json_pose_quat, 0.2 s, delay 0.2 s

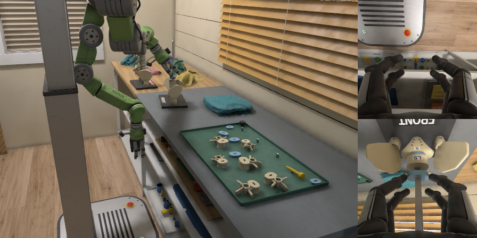R 453 302 918, 59 -12 -80, 20 98 0, 44, tips 18 -28 147, 18 32 147, -18 25 147, -18 -25 147. L 208 190 532, 0 0 -100, 0 100 0, 59, tips 18 38 146, 18 -38 147, -18 -38 147, -18 38 147. Base. Camera -92 -1198 1320, 33 86 -39, 94 -35 2
{"right": {"position": [0.453, 0.302, 0.918], "rotation": [0.314, 0.098, 0.944, -0.030], "gripper": 0.044, "thumb": [0.018, -0.028, 0.147], "index": [0.018, 0.032, 0.147], "middle": [-0.018, 0.025, 0.147], "ring": [-0.018, -0.025, 0.147]}, "left": {"position": [0.208, 0.190, 0.532], "rotation": [0.001, -0.001, -1.000, 0.000], "gripper": 0.059, "thumb": [0.018, 0.038, 0.146], "index": [0.018, -0.038, 0.147], "middle": [-0.018, -0.038, 0.147], "ring": [-0.018, 0.038, 0.147]}, "base": [0.000, 0.000, 0.000]}

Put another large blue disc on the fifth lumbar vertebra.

{"right": {"position": [0.453, 0.302, 0.901], "rotation": [0.314, 0.097, 0.944, -0.028], "thumb": [0.018, -0.029, 0.147], "ring": [-0.018, -0.026, 0.147]}, "left": {"gripper": 0.060}}
